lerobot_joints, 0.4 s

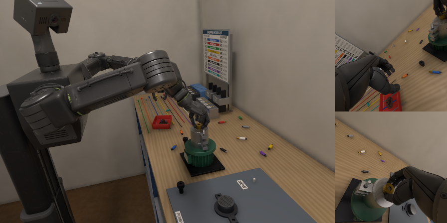R joints 106 9 -119 91 69 -73 111, 561 -5 187, -1 1 -100, 93 -38 -2, 19, tips 10 24 104, 20 56 105, 4 55 104, -9 35 48, -18 34 43. L joints 110 78 -111 133 60 -67 63, 451 272 241, 0 0 -100, -100 0 0, 32, tips 12 -17 104, 20 -61 105, 5 -62 105, -8 -34 56, -18 -33 50. Torso joints 832. Base. Camera 285 -818 604, 17 91 -37, 97 -22 -9
{"right_j1.pos": 106.0, "right_j2.pos": 8.7, "right_j3.pos": -118.7, "right_j4.pos": 91.1, "right_j5.pos": 69.2, "right_j6.pos": -73.3, "right_j7.pos": 110.8, "right_grip.pos": 24, "right_thumb_x.pos": 10.0, "right_thumb_y.pos": 23.9, "right_thumb_z.pos": 103.6, "right_index_x.pos": 20.3, "right_index_y.pos": 56.4, "right_index_z.pos": 104.9, "right_middle_x.pos": 4.2, "right_middle_y.pos": 54.8, "right_middle_z.pos": 104.2, "right_ring_x.pos": -8.7, "right_ring_y.pos": 34.6, "right_ring_z.pos": 48.2, "right_little_x.pos": -18.0, "right_little_y.pos": 33.7, "right_little_z.pos": 43.4, "left_j1.pos": 110.2, "left_j2.pos": 77.6, "left_j3.pos": -110.6, "left_j4.pos": 133.1, "left_j5.pos": 60.0, "left_j6.pos": -66.7, "left_j7.pos": 62.8, "left_grip.pos": 39, "left_thumb_x.pos": 12.4, "left_thumb_y.pos": -17.2, "left_thumb_z.pos": 104.5, "left_index_x.pos": 20.2, "left_index_y.pos": -61.4, "left_index_z.pos": 105.0, "left_middle_x.pos": 4.8, "left_middle_y.pos": -61.7, "left_middle_z.pos": 105.4, "left_ring_x.pos": -8.3, "left_ring_y.pos": -33.8, "left_ring_z.pos": 55.5, "left_little_x.pos": -17.6, "left_little_y.pos": -32.9, "left_little_z.pos": 49.6, "t1.pos": 832.2, "forward.pos": 0.0, "left.pos": 0.0, "turn_left.pos": 0.0}

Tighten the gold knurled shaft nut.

{"right_j1.pos": 108.0, "right_j2.pos": 4.0, "right_j3.pos": -121.8, "right_j4.pos": 87.2, "right_j5.pos": 75.2, "right_j6.pos": -76.2, "right_j7.pos": 118.7, "right_grip.pos": 6, "right_thumb_x.pos": 16.4, "right_thumb_y.pos": 45.0, "right_thumb_z.pos": 95.7, "right_index_x.pos": 18.4, "right_index_y.pos": 47.0, "right_index_z.pos": 102.0, "right_middle_x.pos": 4.5, "right_middle_y.pos": 46.2, "right_middle_z.pos": 100.9, "right_ring_x.pos": -8.9, "right_ring_y.pos": 34.8, "right_ring_z.pos": 48.1, "right_little_x.pos": -17.7, "right_little_y.pos": 33.8, "right_little_z.pos": 43.2, "left_j1.pos": 110.2, "left_j2.pos": 77.5, "left_j3.pos": -110.6, "left_j4.pos": 132.9, "left_j5.pos": 60.1, "left_j6.pos": -66.6, "left_j7.pos": 62.7, "left_grip.pos": 39, "left_thumb_x.pos": 12.5, "left_thumb_y.pos": -17.1, "left_thumb_z.pos": 104.5, "left_index_x.pos": 20.2, "left_index_y.pos": -60.5, "left_index_z.pos": 105.0, "left_middle_x.pos": 4.8, "left_middle_y.pos": -62.4, "left_middle_z.pos": 105.4, "left_ring_x.pos": -8.4, "left_ring_y.pos": -33.8, "left_ring_z.pos": 55.5, "left_little_x.pos": -18.1, "left_little_y.pos": -32.9, "left_little_z.pos": 49.2, "t1.pos": 832.0, "forward.pos": 0.1, "left.pos": -0.1, "turn_left.pos": 0.0}
